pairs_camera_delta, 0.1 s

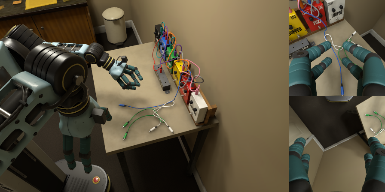R -122 99 495, 4 62 78, 23 -77 60, 112, tips 19 -66 131, 19 66 131, -19 66 131, -19 -66 131. L -35 -60 958, 79 53 31, -28 76 -59, 20, tips 19 18 131, 19 -18 131, -19 -18 131, -19 18 131. Base. Camera 888, -4 -62 -78

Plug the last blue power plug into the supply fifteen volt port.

R: position x=-1 y=+0 z=+0 rotation rx=+0.1 ry=+0.1 rz=+0.0 | L: position x=-27 y=+15 z=+18 rotation rx=+3.3 ry=-11.6 rz=+5.0 thumb thumb_x=+0 thumb_y=+0 thumb_z=+0 index index_x=+0 index_y=+0 index_z=+0 middle middle_x=+0 middle_y=+0 middle_z=+0 ring ring_x=+0 ring_y=+0 ring_z=+0 | base forward=+0 left=+0 turn_left=+0.0
